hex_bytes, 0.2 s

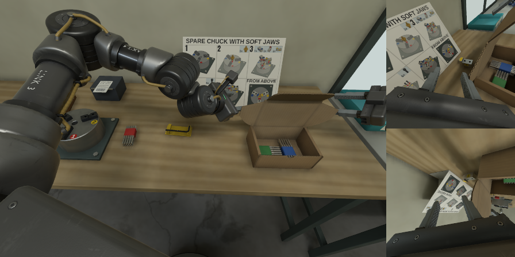R 474 365 454, -59 46 66, -52 41 -75, 53. L 140 365 466, 63 47 62, 46 41 -79, 50. Base. Head 22 47. Camera 528, 0 73 68, 100 0 0

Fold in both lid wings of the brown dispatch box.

7F68877A883E7D47C884081788A7A483C83D8328B7800800800800800
